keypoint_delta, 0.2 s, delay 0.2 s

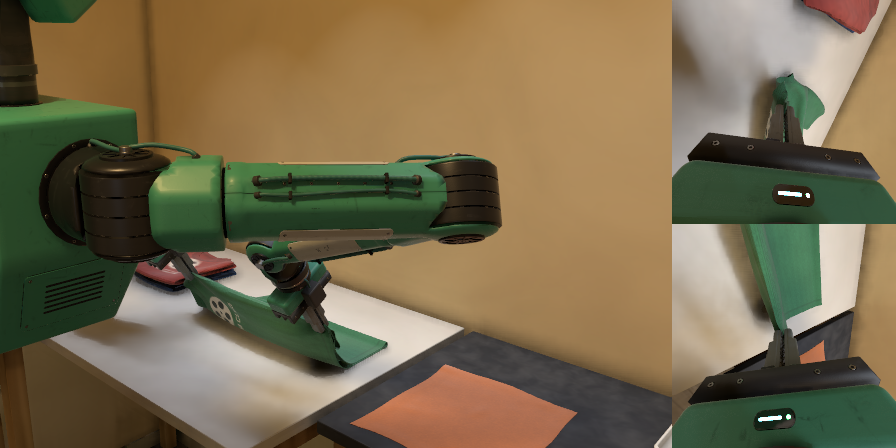R -25 524 1175, 36 84 40, 57 -53 63, 3. L -311 522 1432, 35 85 40, 57 -53 63, 3. Base. Camera 631, 0 28 96, 100 -1 0

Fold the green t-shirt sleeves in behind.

R478536476503497504498501498 L476536476500500499505496505
